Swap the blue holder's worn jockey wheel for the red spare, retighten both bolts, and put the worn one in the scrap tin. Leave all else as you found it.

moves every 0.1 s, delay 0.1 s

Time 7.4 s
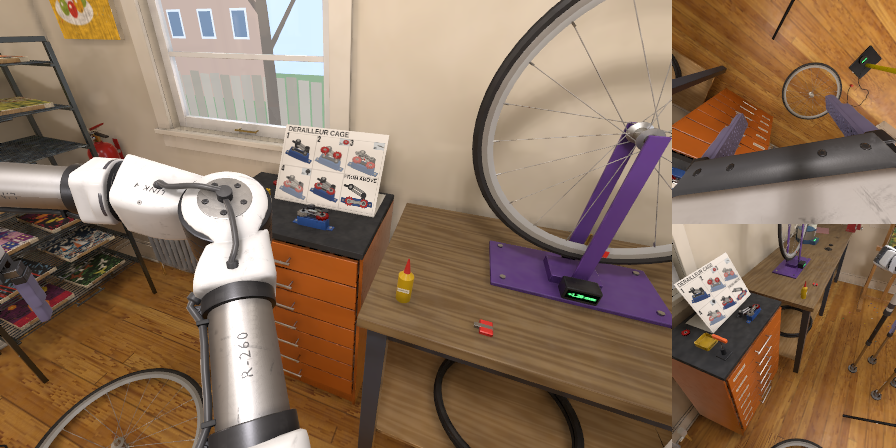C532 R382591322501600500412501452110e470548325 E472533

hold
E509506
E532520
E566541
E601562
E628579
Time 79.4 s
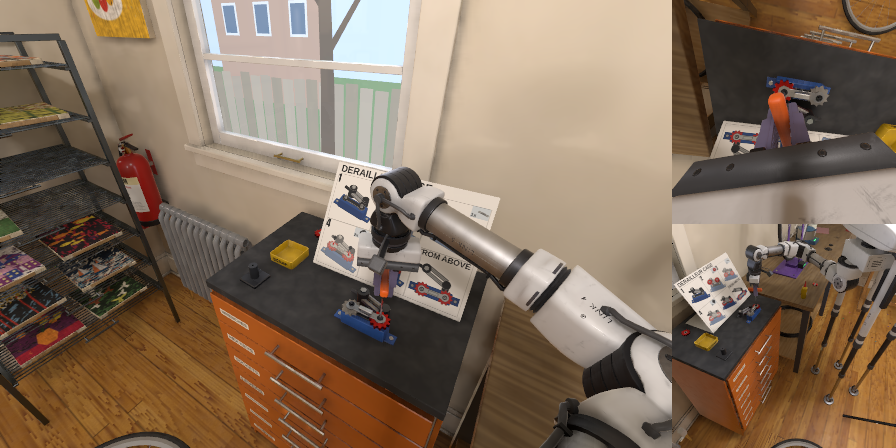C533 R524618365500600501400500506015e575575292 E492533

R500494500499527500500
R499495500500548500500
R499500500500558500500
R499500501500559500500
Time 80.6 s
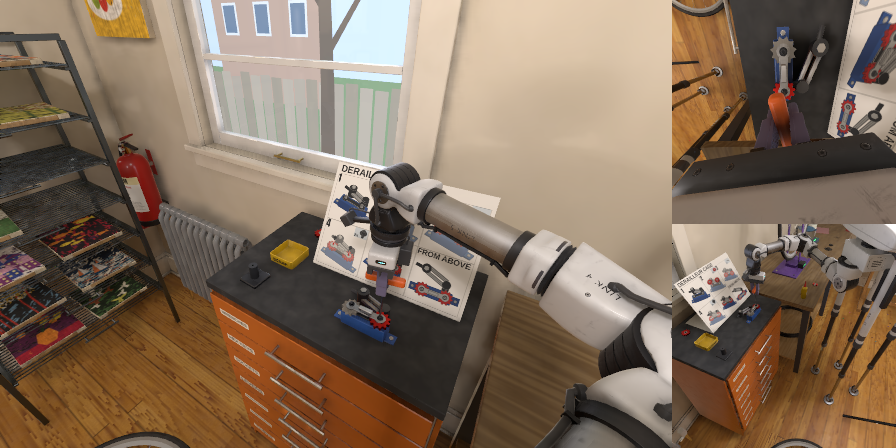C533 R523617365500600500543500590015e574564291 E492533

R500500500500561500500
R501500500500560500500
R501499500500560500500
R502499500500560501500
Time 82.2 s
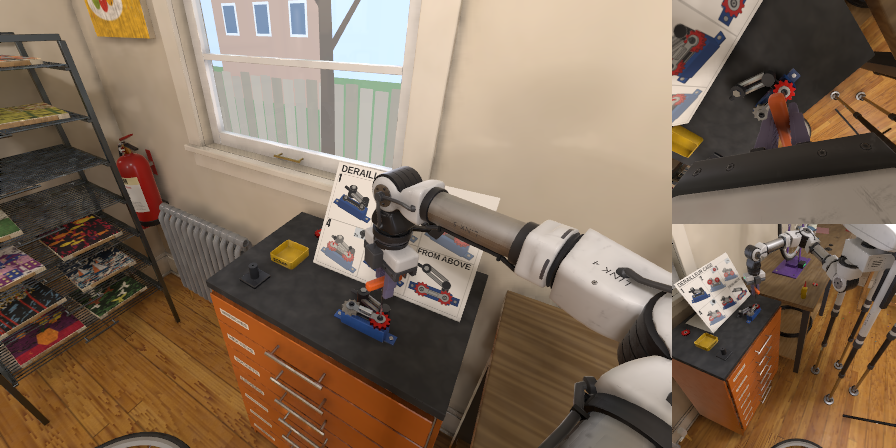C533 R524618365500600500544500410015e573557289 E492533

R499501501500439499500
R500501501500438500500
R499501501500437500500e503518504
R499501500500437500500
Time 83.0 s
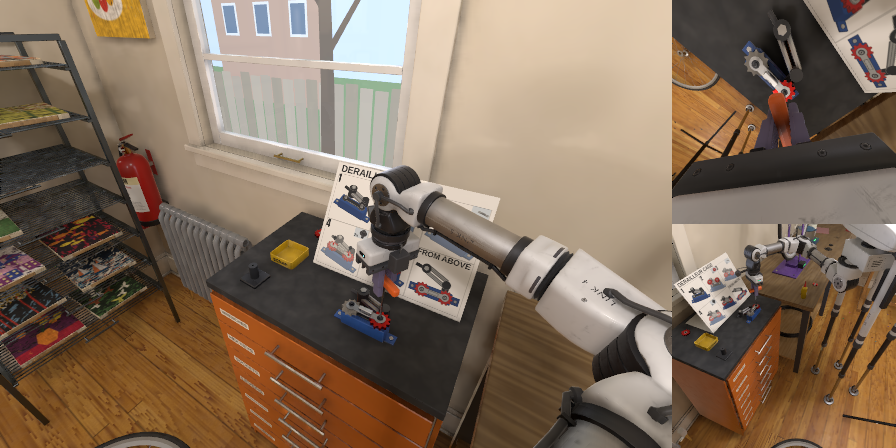C533 R523618366500600500583500556015e574568292 E492533

R500501498501438500500
R499501499500438499500
R500501499500438499500
R500501499500438499500
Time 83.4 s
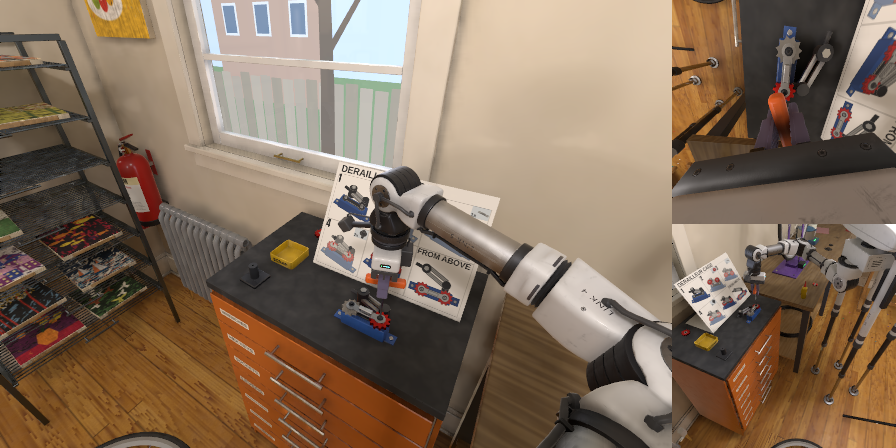C533 R523618365500600500500500600015e575572292 E492533

R501501499500438500500
R500501499500438499500e500497499
R501501499500438499500
R501501499500438499500
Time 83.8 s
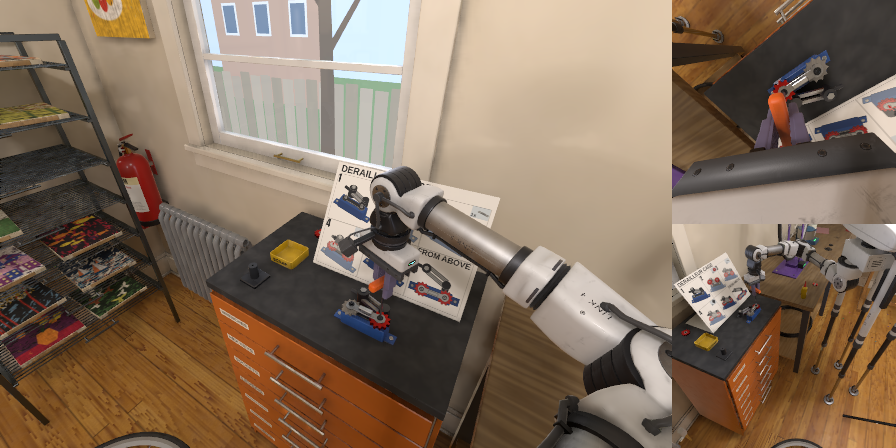C533 R523618365500600501431500572015e575573292 E492533

R501501500499438499500
R501500500499443499500
R501497500500466500500
R500494500500496500500
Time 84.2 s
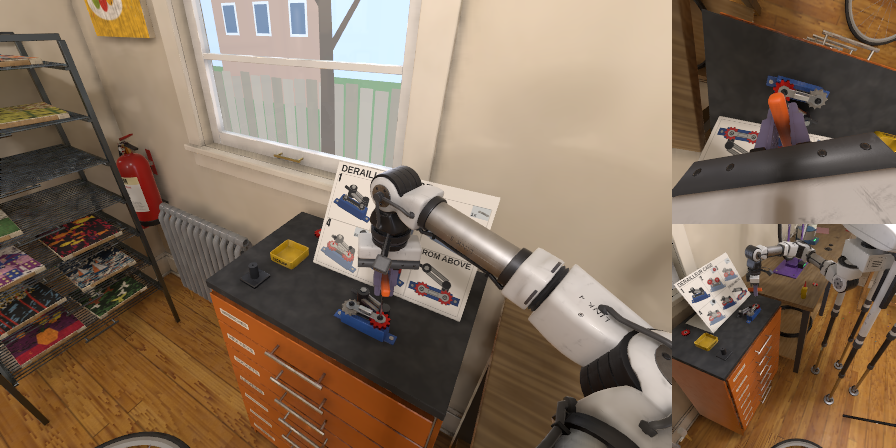C533 R524618365500600500400500497015e575575292 E492533

R500494500500527500500
R499496500500548500500
R500500500500558501500
R499500500500560501500
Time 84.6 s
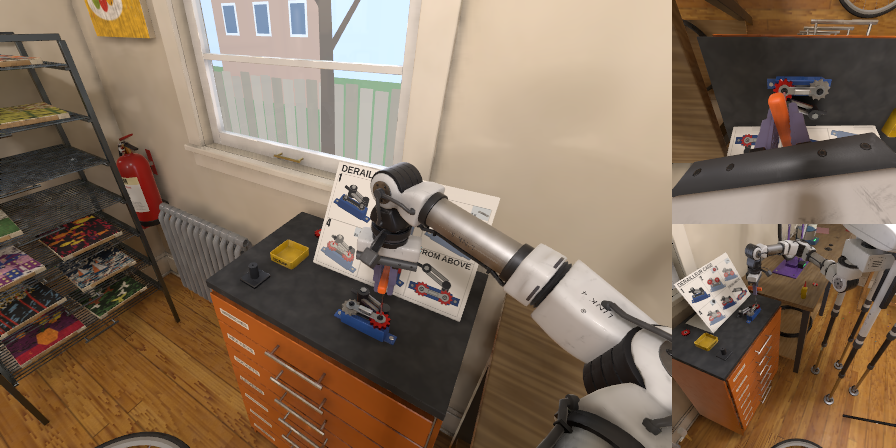C533 R524616365500600500409500541015e575573292 E492533

R499500500500560501500
R498500501500560500500
R499500501500560500500
R500499501500560501500
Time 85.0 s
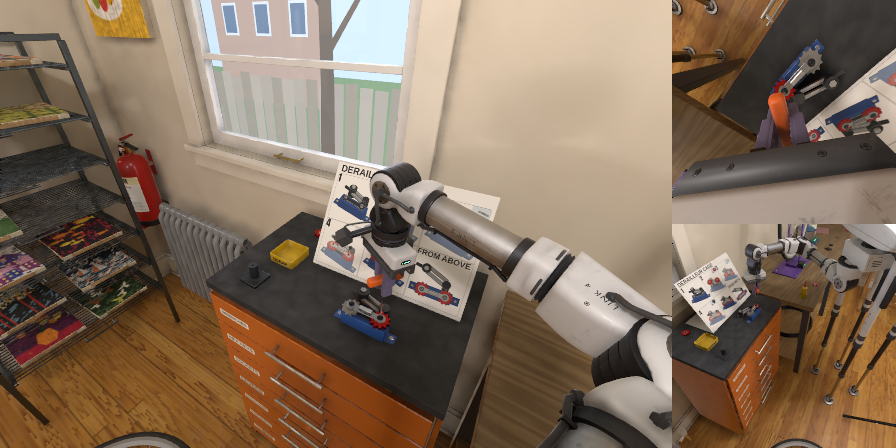C533 R523616365500600500471500596015e575569292 E492533

R501499501500560501500
R501500501500560501500
R501500501500560501500
R501500501500561501500e498491499
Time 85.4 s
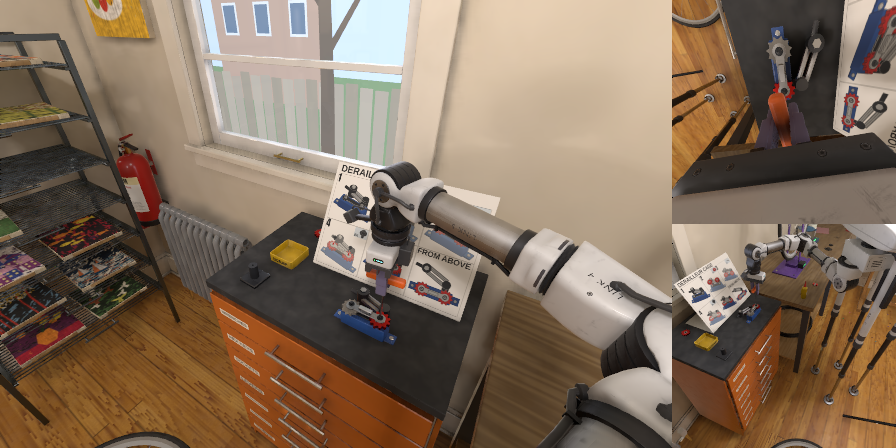C533 R523616365500600500553500585015e574564291 E492533

R500499501500561500500
R500500501499560500500
R501500500500560501500
R502500500500560501500
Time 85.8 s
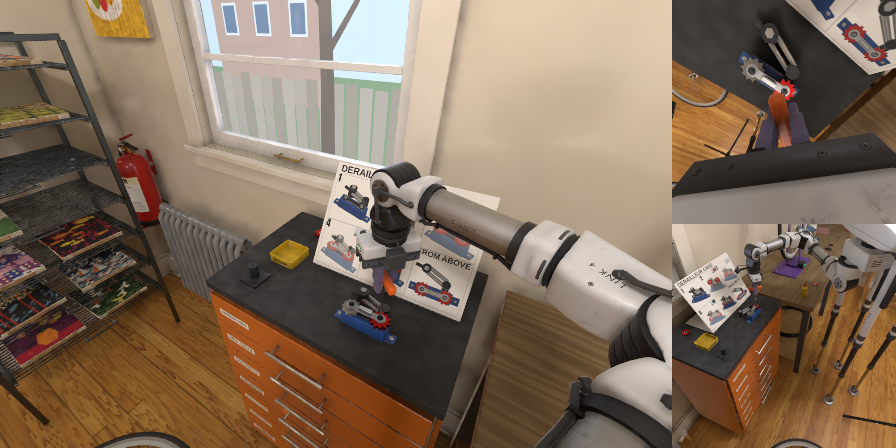C533 R524616366500600500599500516015e573559290 E492533

R501500500500560500500
R500500500499560500500e498493499
R500499499500561500500e501501499
R502500499500557501500e504508499
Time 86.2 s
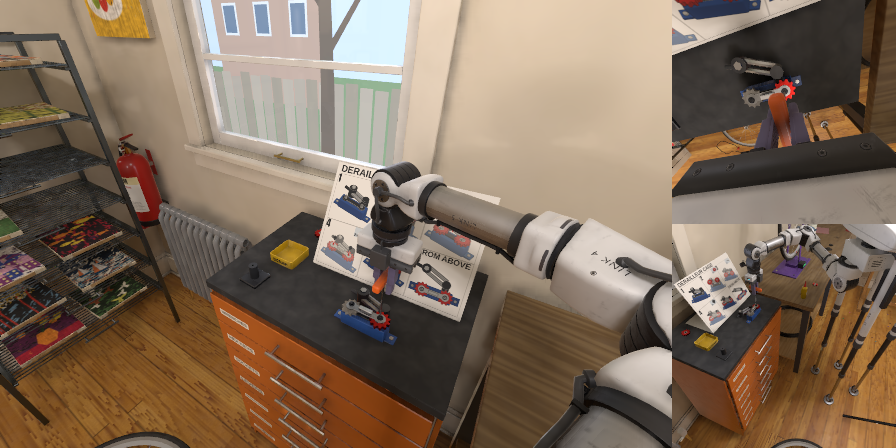C533 R524616366500600500577500436015e572554289 E492533

R502503499500537501500
R501506500
R499506500
R499503500500500499500
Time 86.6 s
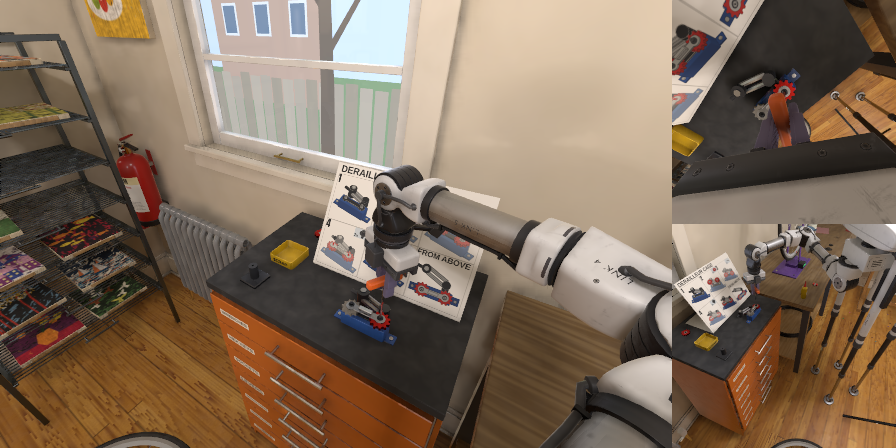C533 R524618365499600500543500410015e573557289 E492533

hold
hold
R500501500500476500500
R500501501500452500500
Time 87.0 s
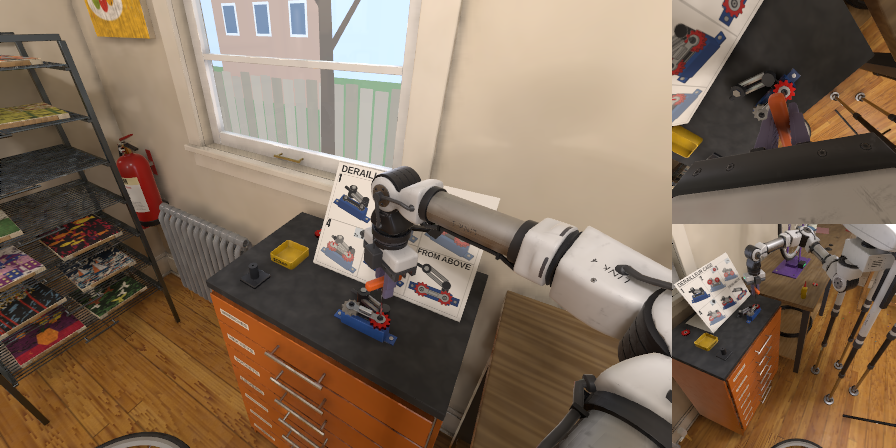C533 R524618365500600500544500410015e572556289 E492533

R500501501500440500500
R499501501500439499500
R499501501500438499500e503518504
R500501500500438500500
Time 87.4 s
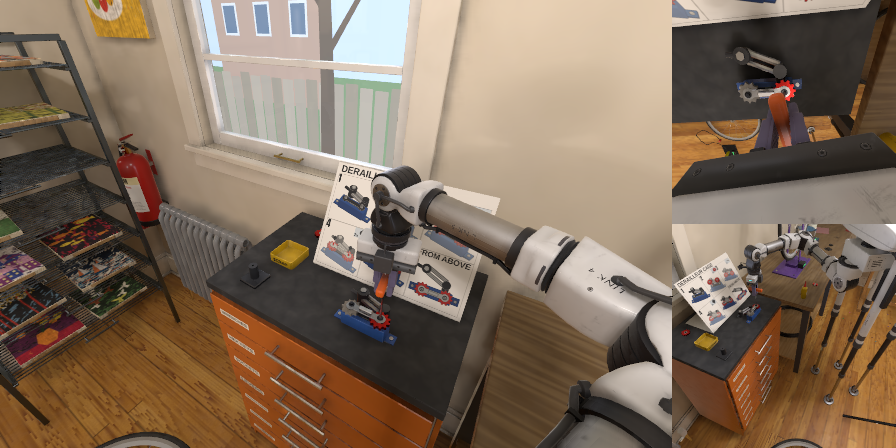C533 R524618366500600500596500473015e573561290 E492533

R499501500500438500500
R500501499501438500500
R499501500500438499500
R499501499500439499500
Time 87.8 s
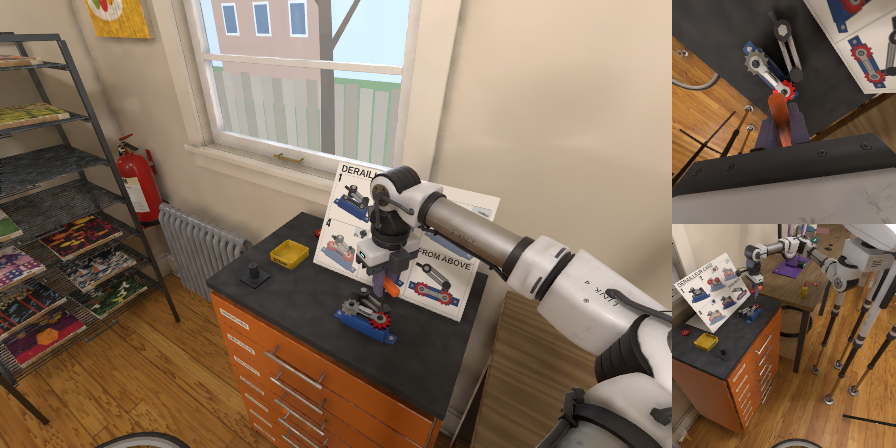C533 R524618366500600501583500556015e574567291 E492533

R499501499500438499500
R500501499500438500500
R501501499500439500500
R500501499500439499500
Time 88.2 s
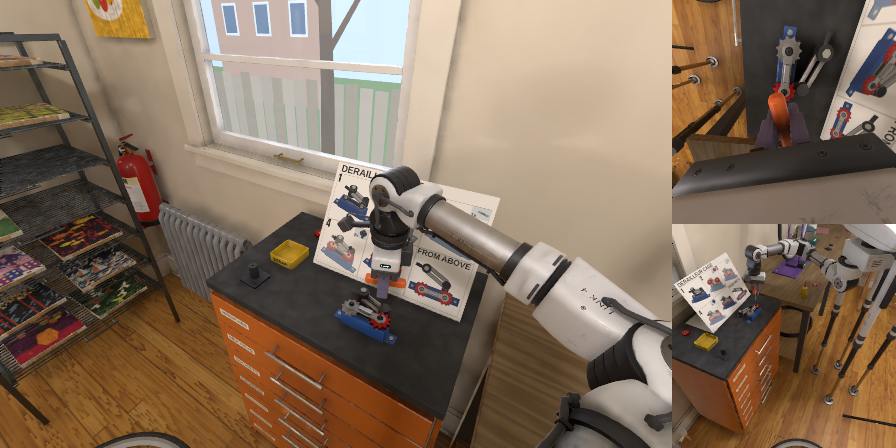C533 R523618365500600500500500600015e575572292 E492533

R500501499500438499500
R501501499500438499500e500501500
R502501500499439500500e501495497
R501501499500439499500
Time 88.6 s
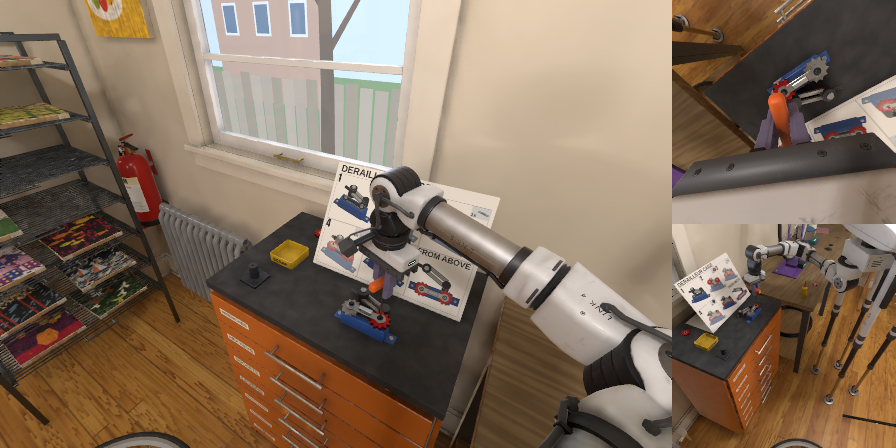C533 R523618365500600501431499572015e575574292 E492533

R501501499500439499500
R501500500500443499500
R501497500499466499500
R500494499500495499500
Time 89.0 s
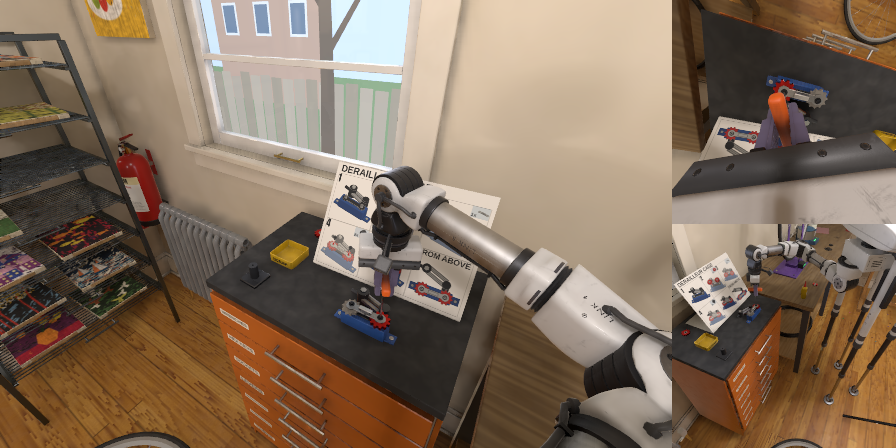C533 R524617365499600500400499499015e575574292 E492533

R500494500500527500500
R499495500500548500500
R499499500500558501500
R499500501500560501500
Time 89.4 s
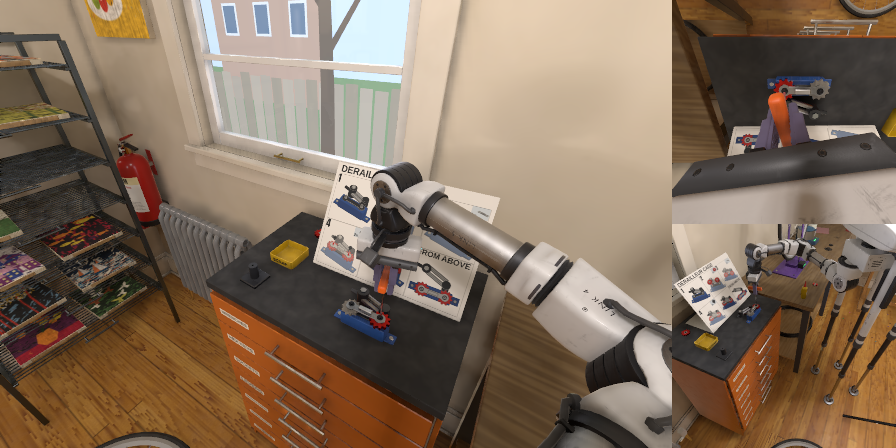C533 R524616365500600500409500541015e575572292 E492533

R500500501500560501500
R500500501499560501500
R499500501500560501500
R499500501500560500500
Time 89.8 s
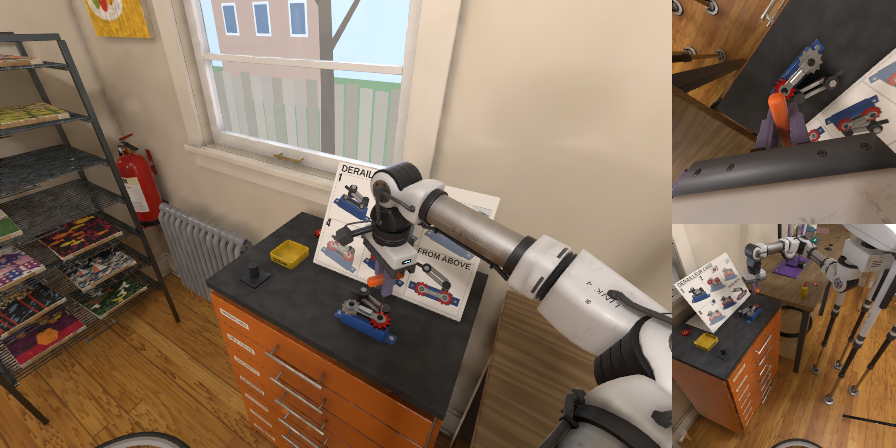C533 R524616365499600500471500596015e575568291 E492533

R499500501500560500500
R501500501500560501500
R501500501500561501500e499493498
R501500500500561501500
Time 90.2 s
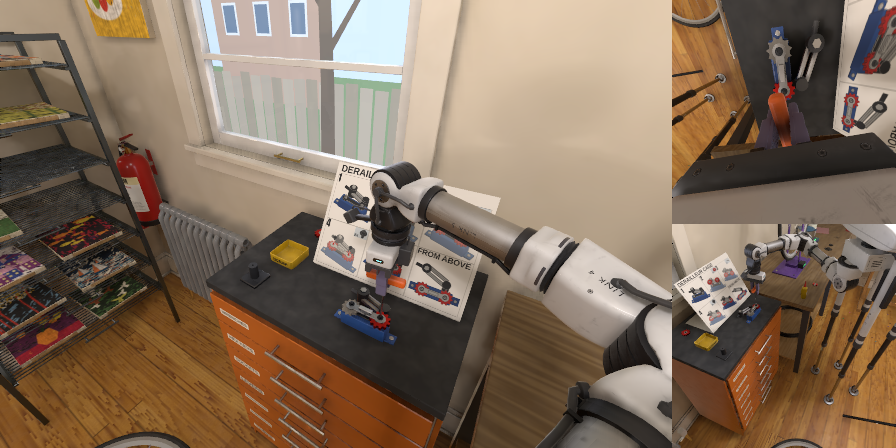C533 R524616365500600500553500585015e574563291 E492533

R500500500500560500500e498493500
R501500500500560500500
R501500501500560500500
R502499500500560501500
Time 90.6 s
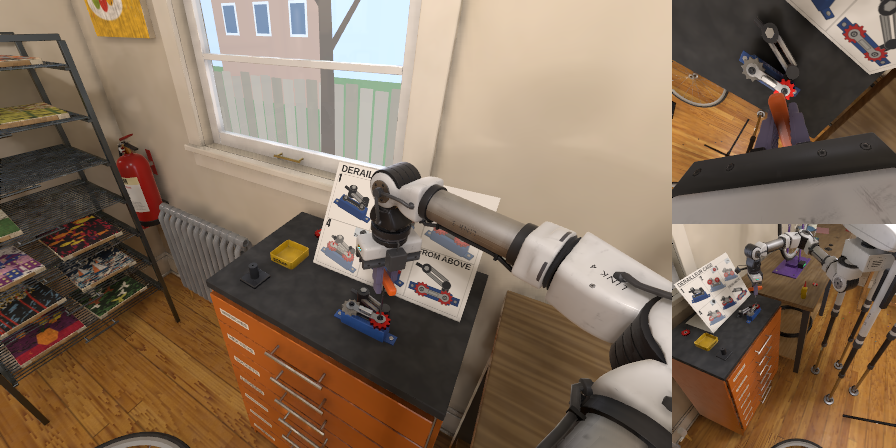C533 R524616366500600500600500505015e573558290 E492533

R501499500500560501500
R501500499500561501500e498492498
R501500500499561501500e502506501
R501501500499556501500e502507501
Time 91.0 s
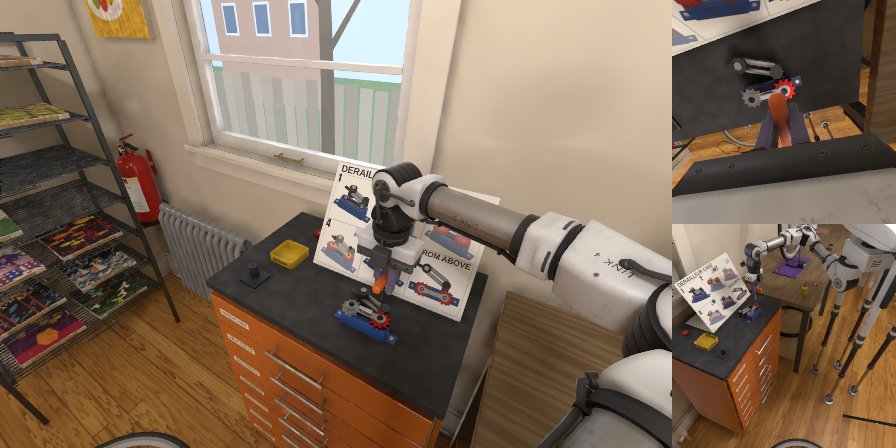C533 R524616365500600500569501428015e572556289 E492533

R500503499500536500500
R499506499500515499500
hold
hold
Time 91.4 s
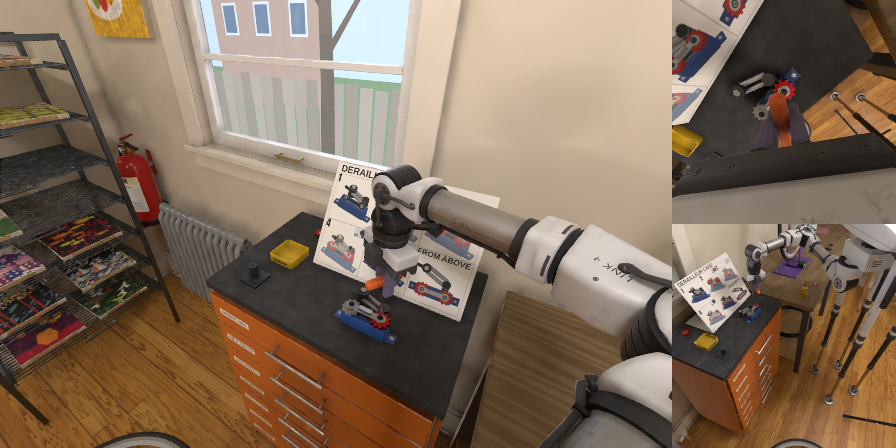C533 R524617365500600500542500409015e572556289 E492533

hold
R500501500500476500500
R500501501500452500500
R500501501500440500500
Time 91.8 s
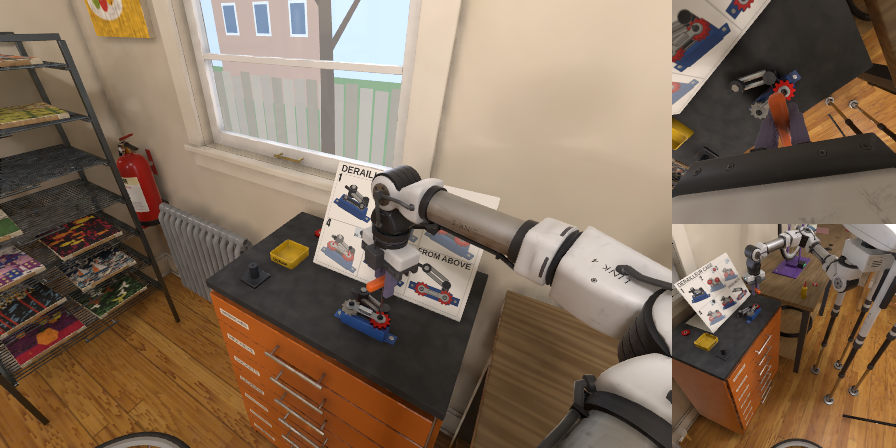C533 R524618365500600500561500420015e573557289 E492533

R500501501500439500500
R499501501500438500500
R499501500500438499500
R499501499501438499500
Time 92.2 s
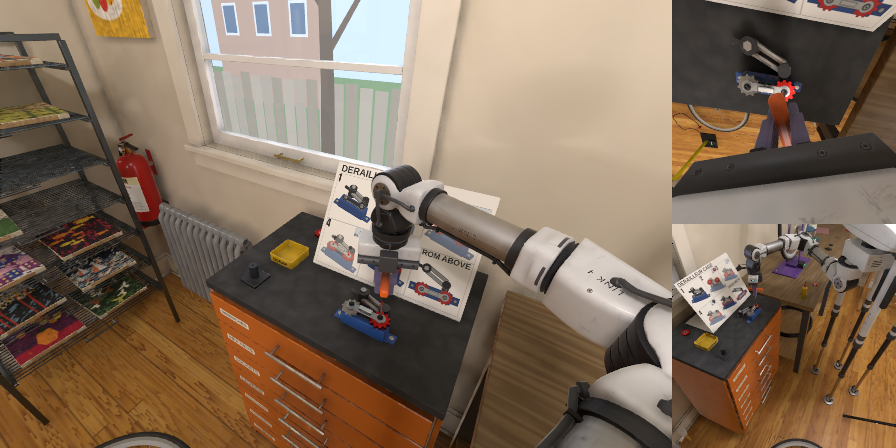C533 R524618366500600500600500505015e574563291 E492533

R500501499501438500500
R500501499500439500500
R499501500499439499500e501515504
R499501499500438499500
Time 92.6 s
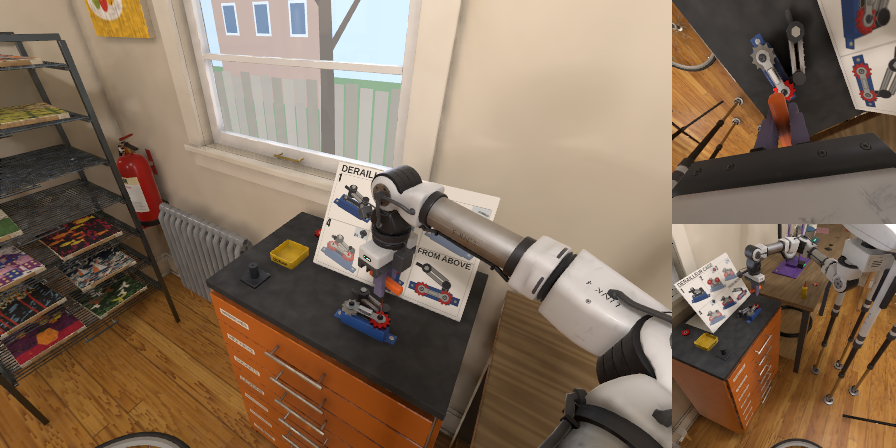C533 R524617365499600501569500573015e575567291 E492533

R499501499500438499500
R500501499500439500500
R501501499500439500500
R501501499500439500500
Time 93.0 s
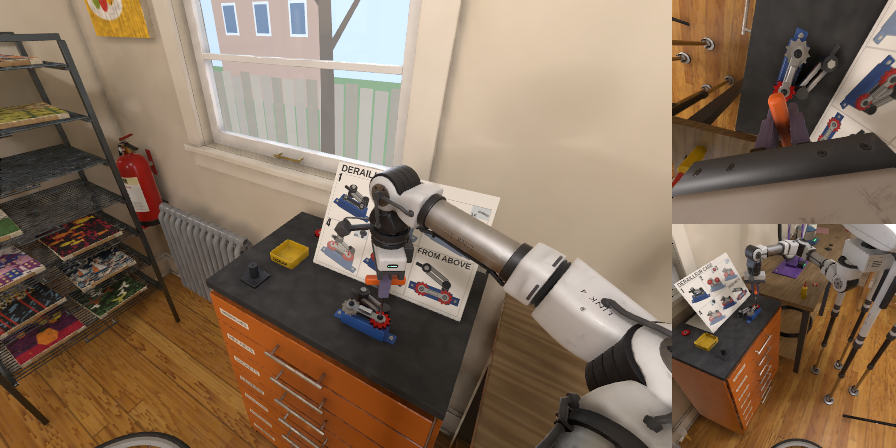C533 R523617365500600500489500599015e575572292 E492533

R500501499500438499500
R501501499500438499500e499493500
R501501499500439499500
R501501499500439499500
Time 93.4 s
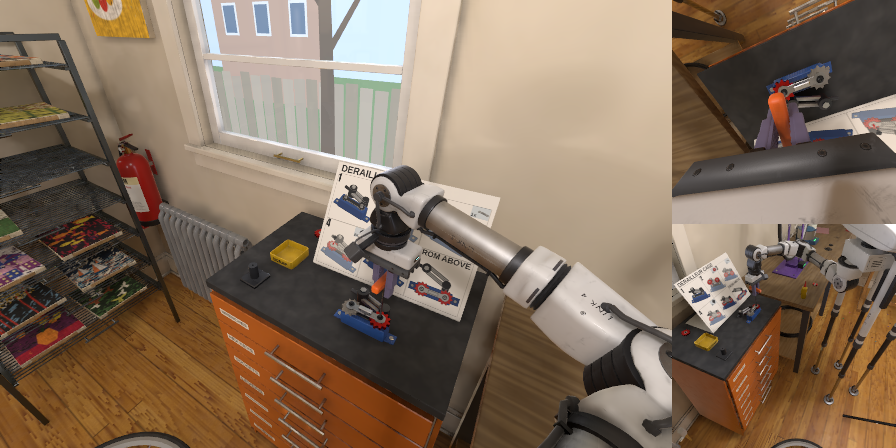C533 R524618365499600501411499546015e575573292 E492533

R501501499500443499500
R500498500499466499500
R501495500499496500500
R500494500499527500500
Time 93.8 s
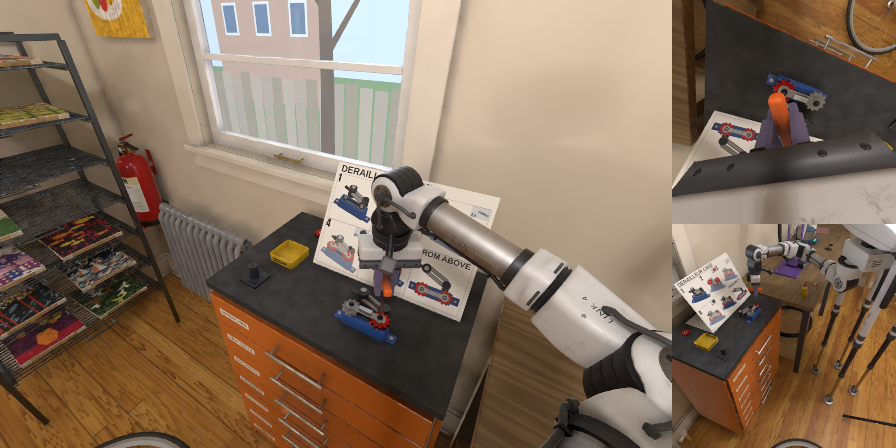C533 R524617365500600500400500497015e575575292 E492533

R499495500500548500500
R498499500500558500500
R499500501500560501500
R500500501500560501500
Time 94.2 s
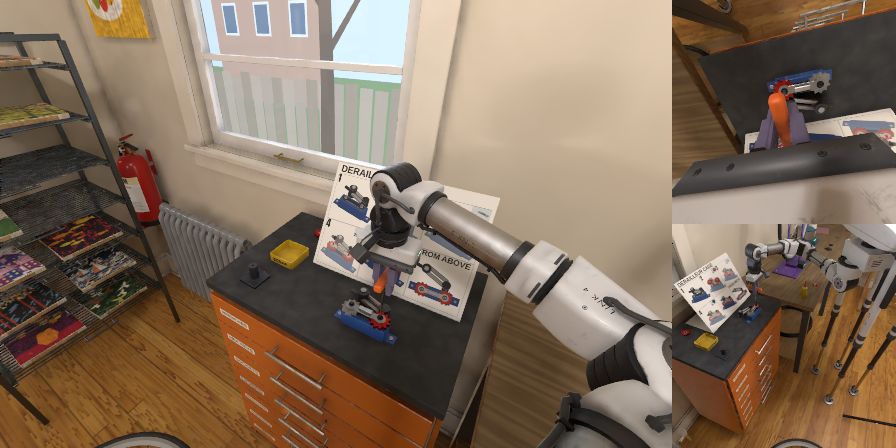C533 R523616365500600500420500559015e575571292 E492533

R500500500500560501500
R499500501500560500500
R499500501500560500500
R500500501500560501500
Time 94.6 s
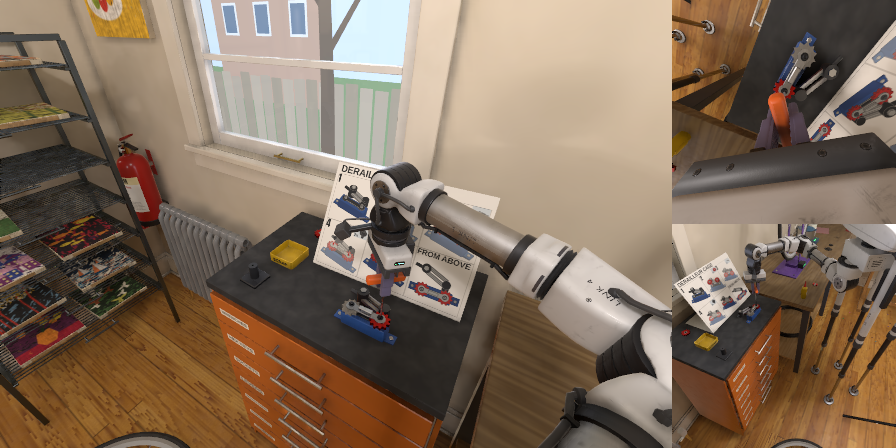C533 R523616365500600500502500600015e574566291 E492533

R501499501500560501500
R501499501500560501500e498492499
R500500501500560500500
R500500500500561500500
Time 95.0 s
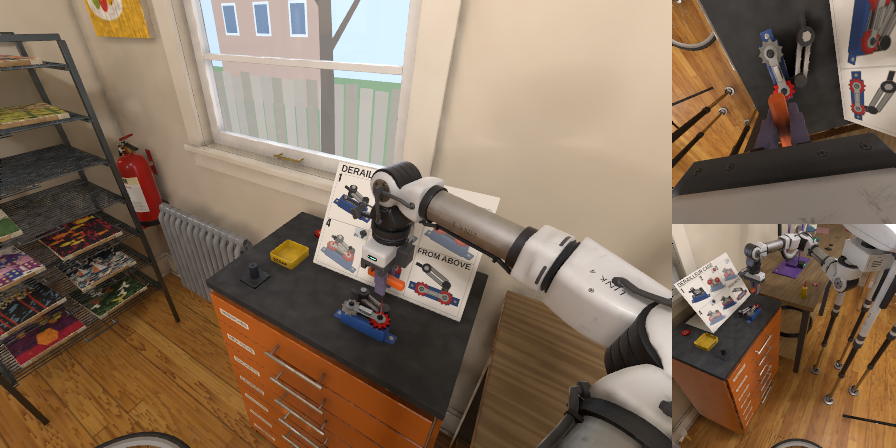C533 R523616366499600500569500572015e574562290 E492533

R501500500500561500500
R502500500500560501500
R502500501500560501500
R501500500500560501500e498492499
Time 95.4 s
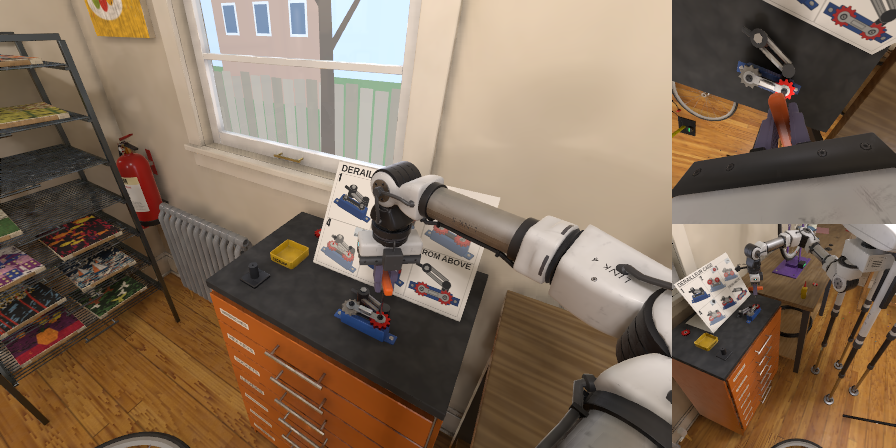C533 R524616366500600500600500495015e572557289 E492533

R500499500500560500500e500500500
R501500499499560501500e502507501
R501501499499557501500
R500503499500537500500e500498499
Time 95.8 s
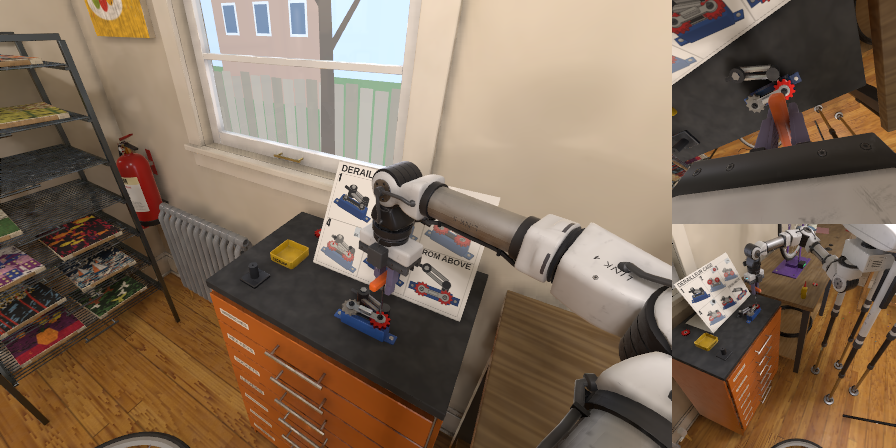C533 R524616365499600500562500421015e572556289 E492533

R500505500500515499500
R500505500
hold
R500501500
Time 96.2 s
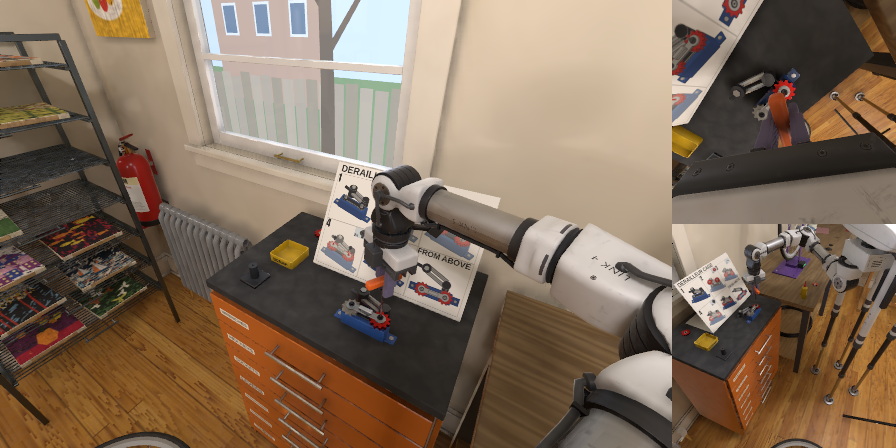C533 R524617365500600500543500409015e572556289 E492533

hold
R500501500500496500500
R500501500500476500500
R500501501500454500500
R500501501500441500500
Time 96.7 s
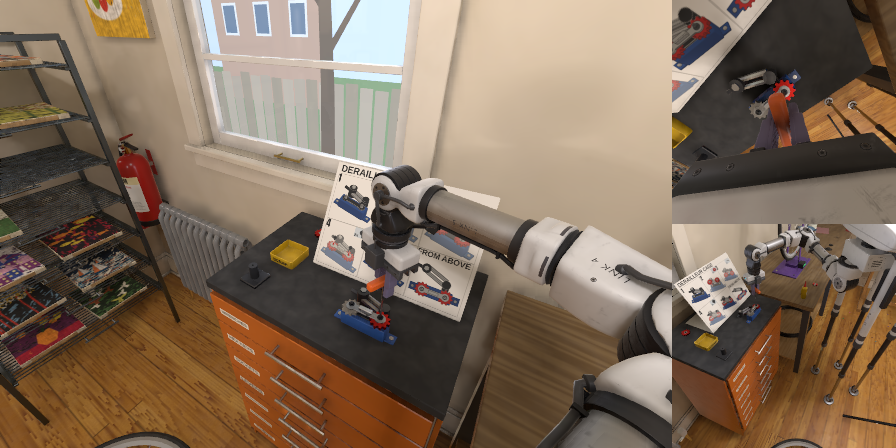C533 R524617365500600500561500421015e572556289 E492533

R500501501500438500500
R500501500501438500500
R499501499501439499500
R499501500500439499500
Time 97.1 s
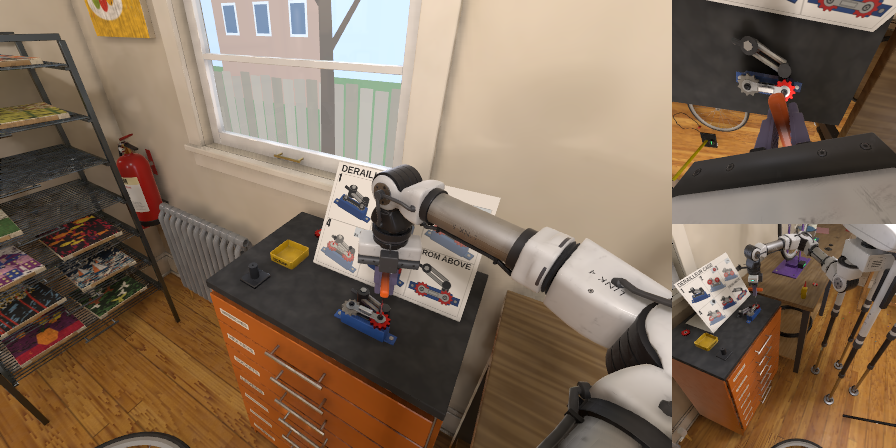C533 R524617366499600500600501495015e574562290 E492533

R499501500500438499500
R500501499500438500500
R500501499500438500500
R499501499500438499500
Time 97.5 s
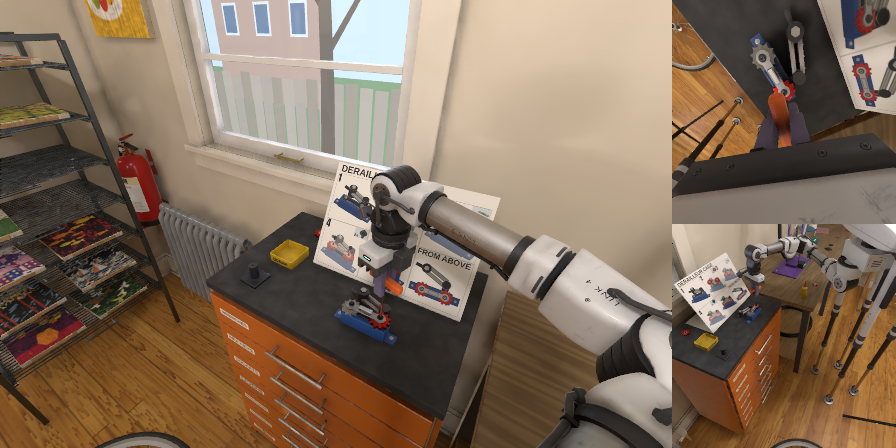C533 R524617365499600501569500573015e574567291 E492533

R500501499500438499500
R500501499500438499500
R500501498500438499500
R500501499500438499500e501513502
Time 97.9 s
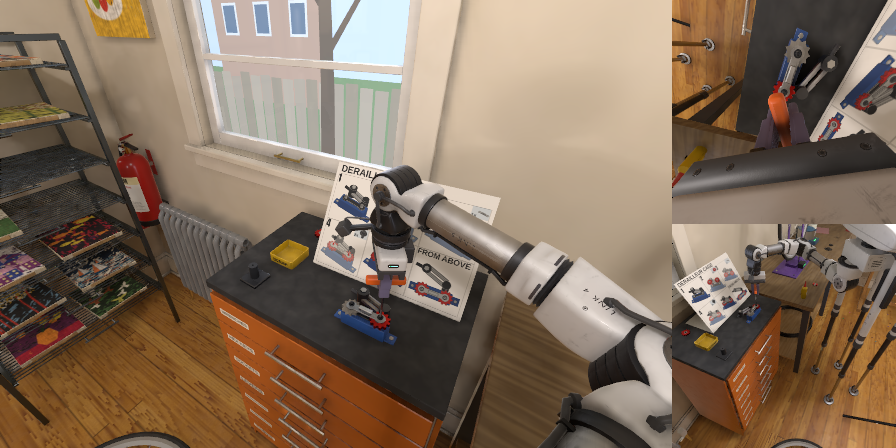C533 R523617365500600501478499598015e575572292 E492533

R500501499499439499500
R501501499499439499500e500496499
R502501500499439500500
R502501499500439500500
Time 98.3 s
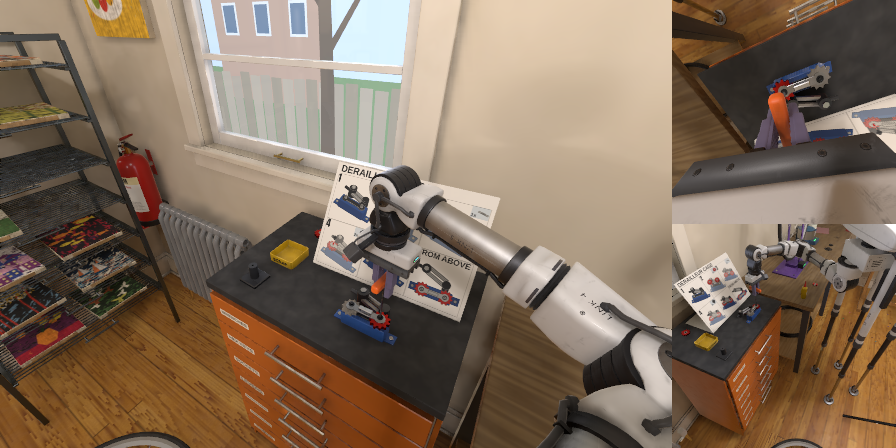C533 R524617365499600500411499546015e575573292 E492533

R501501499500443499500
R500498499500466499500
R500495500499495499500
R500494500499527500500
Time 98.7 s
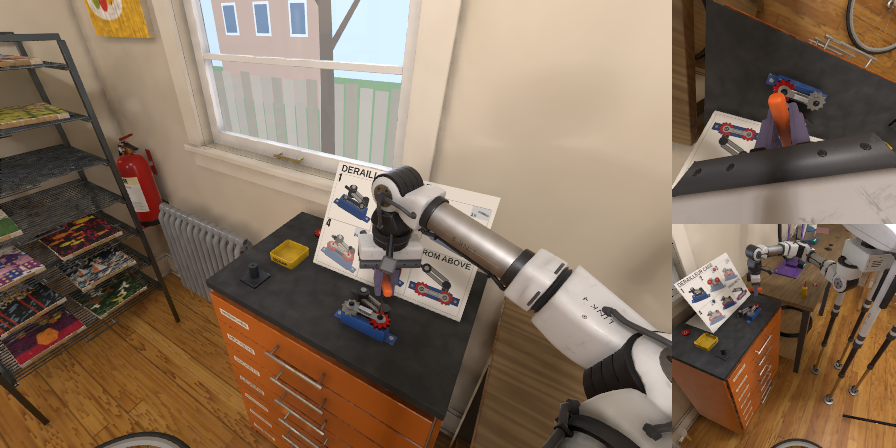C533 R524617365500600501400500497015e575575292 E492533

R499495500499548500500
R499499500500558501500
R499500501500560501500
R500500501500560501500
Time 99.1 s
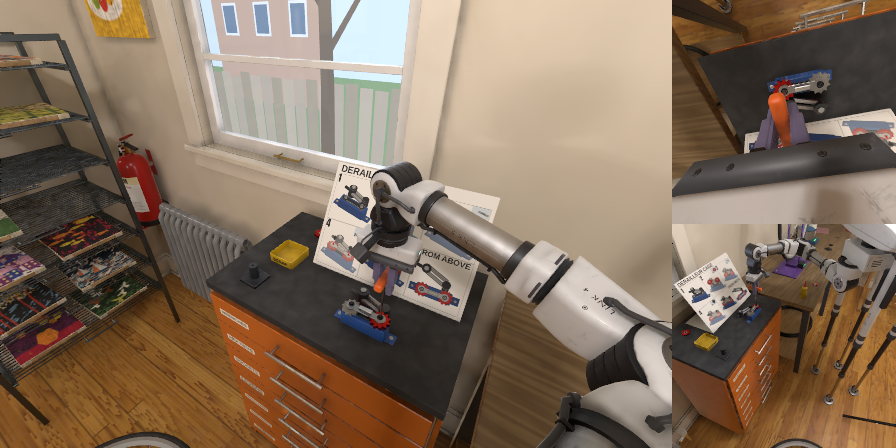C533 R524616365500600500426500567015e575570292 E492533

R499500501500560500500
R499500501500560500500
R499500501500560500500
R500500501500560501500
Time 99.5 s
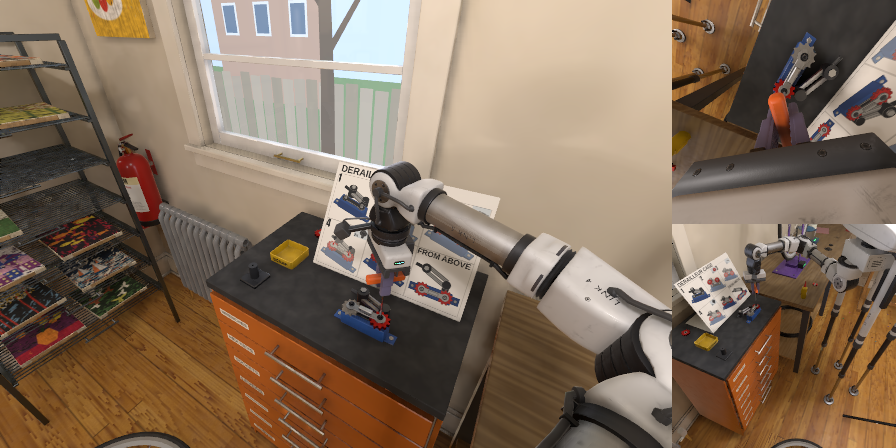C533 R523616365500600500502500600015e574566291 E492533

R501499501500561501500
R501499501500561501500e498491499
R500500501500560500500
R500500500500560500500
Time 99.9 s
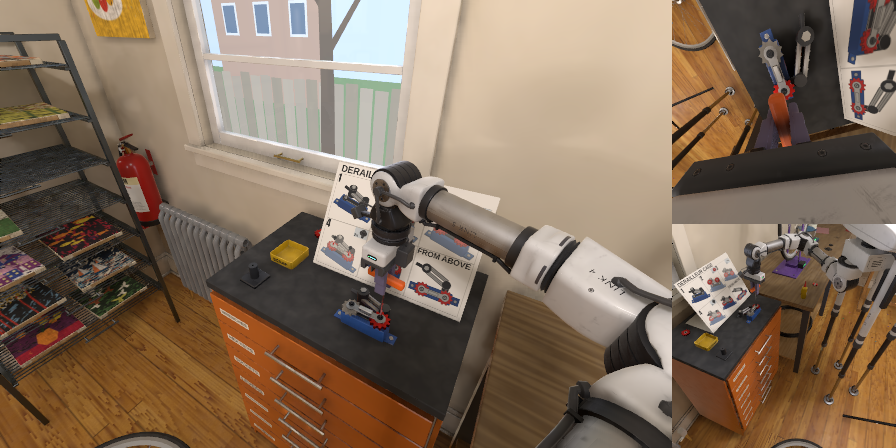C533 R523616366500600500577500564015e573561290 E492533

R501500500500560500500
R502500500500560501500
R502500500500560501500
R501500500500561501500e498492498
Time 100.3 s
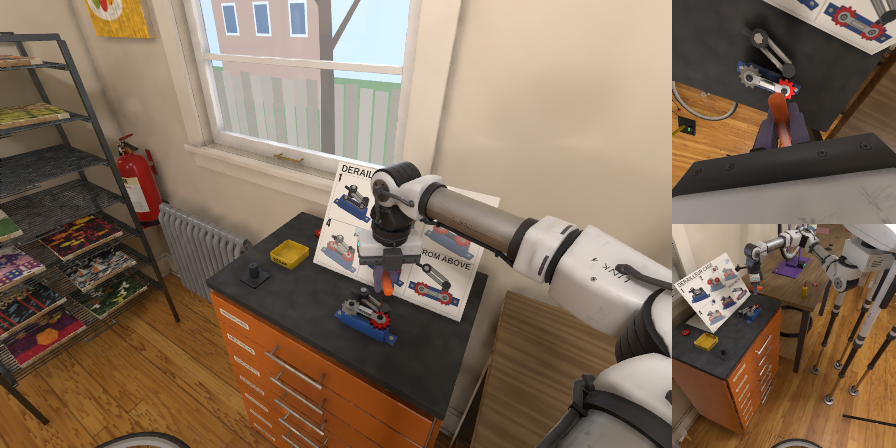C533 R524616366500600500600500495015e572557289 E492533

R500499500500561500500e501503500
R501500500499560500500e502506501
R502501500499556501500
R500503499500537500500
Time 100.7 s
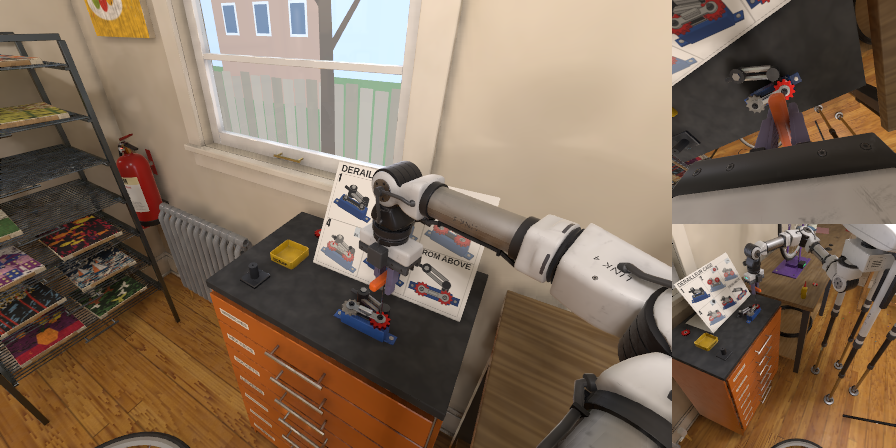C533 R524616366500600500554500416015e572556289 E492533

R500505499500515500500
R500505500
R500503500500500500500
hold
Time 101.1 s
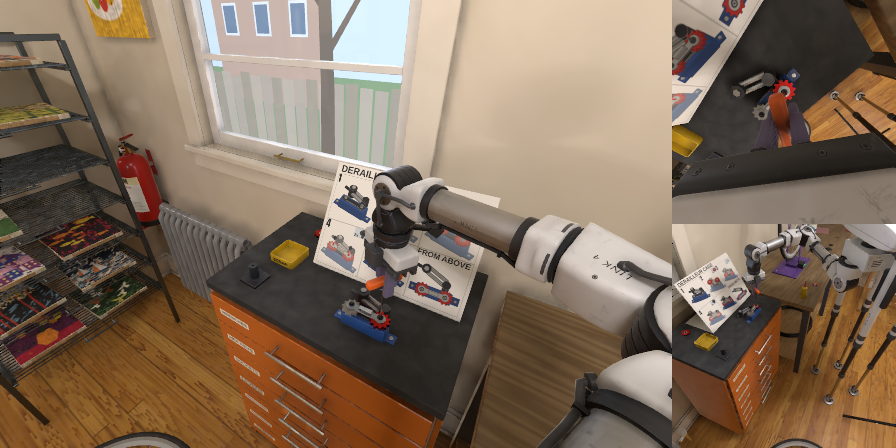C533 R524618365499600500543500409015e572555289 E492533

hold
R500501500500476500500
R500501501500452500500
R500501501500439500500
